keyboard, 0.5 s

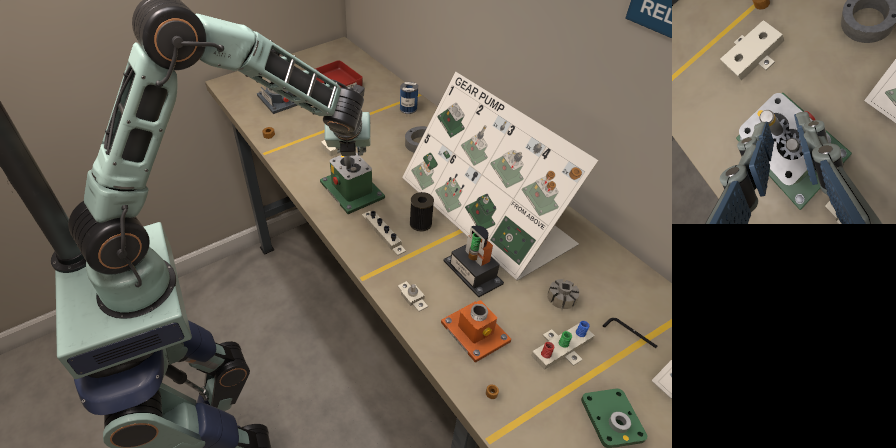R -12 795 1048, 4 79 61, 100 -1 -6, 26. Base. Camera 1805, -5 71 71, 100 6 0

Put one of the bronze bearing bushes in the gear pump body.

> a62 r26 w67 e5 z23
